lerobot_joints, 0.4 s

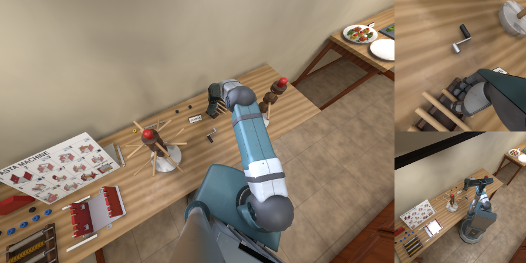R joints -37 72 65 43 -126, 571 336 887, 58 -18 -80, -76 24 -60, 16, tips 15 32 125, 24 62 126, 6 62 125. Torso joints 807. Base. Camera -5 200 1737, 38 19 -90, 45 -89 0
{"j1.pos": -36.7, "j2.pos": 72.3, "j3.pos": 65.0, "j4.pos": 42.7, "j5.pos": -126.2, "grip.pos": 16, "thumb_x.pos": 15.1, "thumb_y.pos": 31.7, "thumb_z.pos": 124.5, "index_x.pos": 23.8, "index_y.pos": 62.2, "index_z.pos": 125.6, "middle_x.pos": 5.9, "middle_y.pos": 62.2, "middle_z.pos": 125.5, "t1.pos": 806.9, "forward.pos": 0.0, "left.pos": 0.0, "turn_left.pos": 0.0}

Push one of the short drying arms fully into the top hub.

{"j1.pos": -36.3, "j2.pos": 75.0, "j3.pos": 62.4, "j4.pos": 42.6, "j5.pos": -126.6, "grip.pos": 16, "thumb_x.pos": 15.2, "thumb_y.pos": 31.7, "thumb_z.pos": 124.5, "index_x.pos": 23.7, "index_y.pos": 61.7, "index_z.pos": 125.6, "middle_x.pos": 5.8, "middle_y.pos": 61.7, "middle_z.pos": 125.5, "t1.pos": 806.9, "forward.pos": 0.0, "left.pos": 0.0, "turn_left.pos": 0.0}
